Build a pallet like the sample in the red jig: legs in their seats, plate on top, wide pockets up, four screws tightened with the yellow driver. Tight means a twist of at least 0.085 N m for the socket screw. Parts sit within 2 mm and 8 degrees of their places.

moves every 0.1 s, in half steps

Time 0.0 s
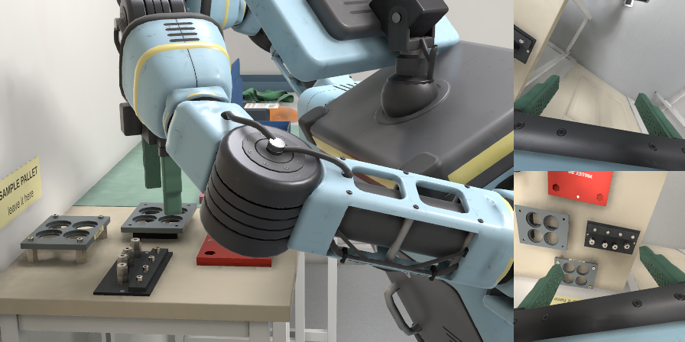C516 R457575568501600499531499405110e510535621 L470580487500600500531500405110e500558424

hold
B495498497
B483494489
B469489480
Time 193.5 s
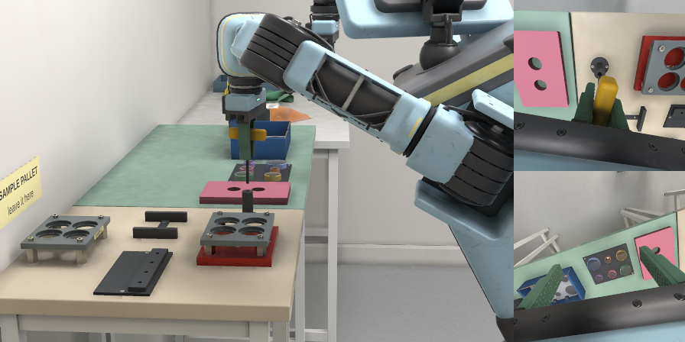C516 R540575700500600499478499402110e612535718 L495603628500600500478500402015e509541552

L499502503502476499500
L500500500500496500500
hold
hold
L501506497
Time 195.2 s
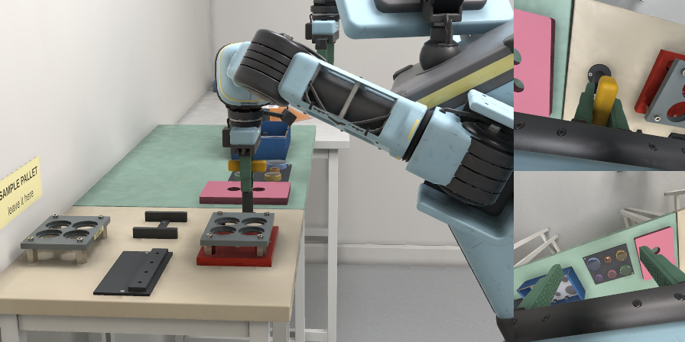C516 R540575700500600499478499402110e612535718 L495619627501600500489500401015e506547553

hold
L500498500500500500521
hold
hold
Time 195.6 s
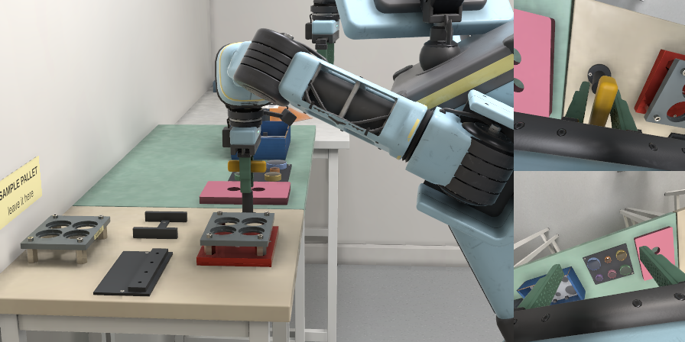C516 R540575700500600499478499402110e612535718 L495619627501600500489500401036e506547552

L500500500
L500498500
L500480500
L500456500500500500540
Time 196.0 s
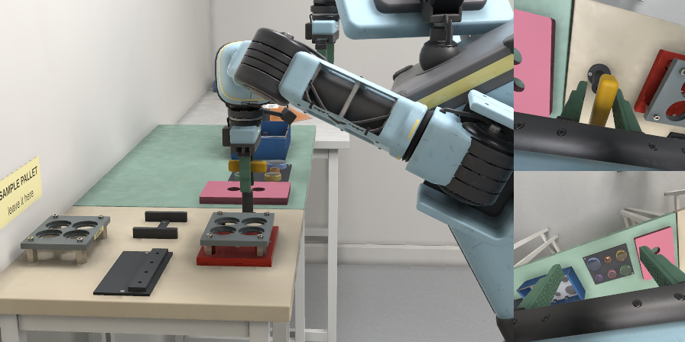C516 R540575700500600499478499402110e612535718 L495617627501600500489500401036e506546552

L500430500500500500540
L502410499500500500540e518462496
L502400499500500500530e523456498
L502402499e522462501
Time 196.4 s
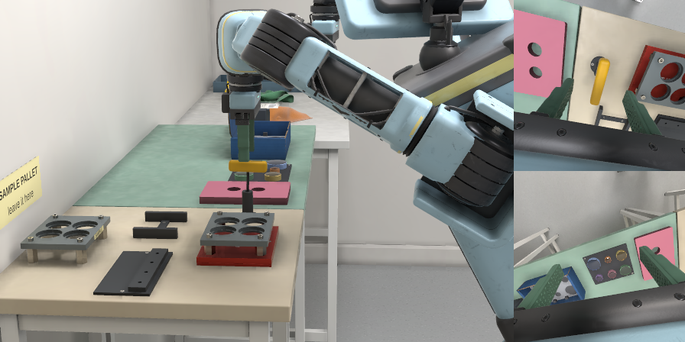C516 R540575700500600499478499402110e612535718 L495602627500600500489500401072e510539551

L502422499e519472503
L502446499e513482505
L500474500e506492504
Le503496503
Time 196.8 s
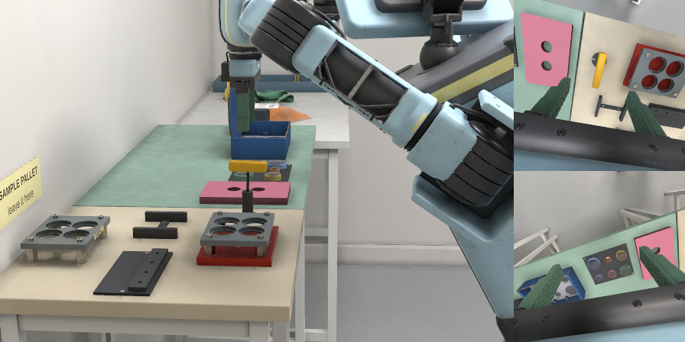C516 R540575700500600499478499402110e612535718 L495586627500600500489500401080e513534552

hold
L500500500
hold
hold
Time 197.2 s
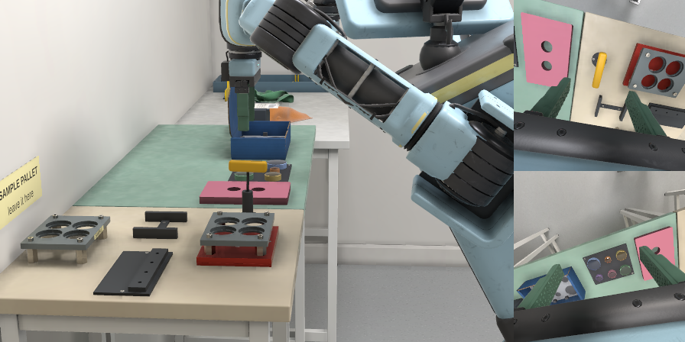C516 R540575700500600499478499402110e612535718 L495586627500600500489500401080e513534552

hold
hold
hold
hold
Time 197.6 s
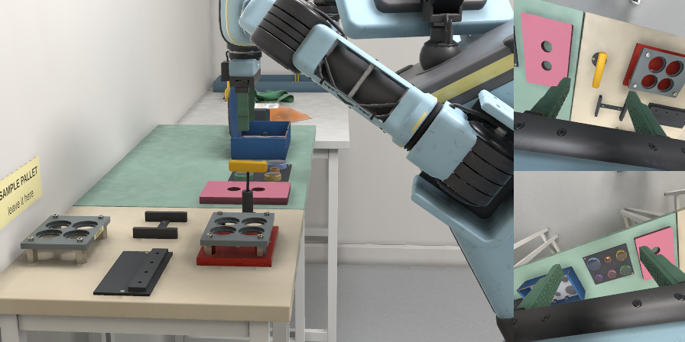C516 R540575700500600499478499402110e612535718 L495586627500600500489500401080e513534552

hold
hold
hold
hold
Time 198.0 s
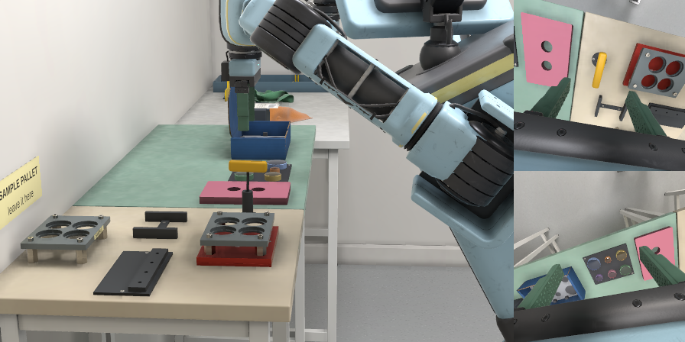C516 R540575700500600499478499402110e612535718 L495586627500600500489500401080e513534552

done
